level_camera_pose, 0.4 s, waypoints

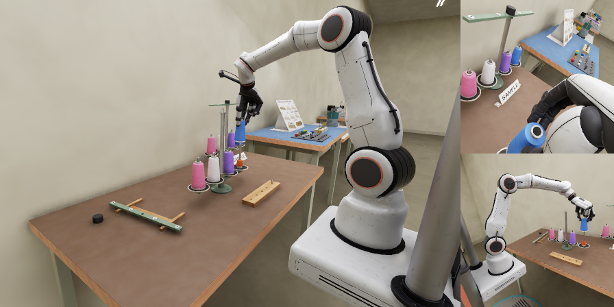R 59 153 1147, -17 98 8, 43 0 90, 35, tips 22 36 177, 34 93 178, 9 93 178, -14 61 79, -31 59 72. Base. Camera 458, 1 27 96, 100 -3 0
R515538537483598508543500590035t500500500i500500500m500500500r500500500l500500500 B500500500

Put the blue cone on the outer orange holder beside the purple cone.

R516557537482598508543500590021t502516496i499490498m500494498l501500500
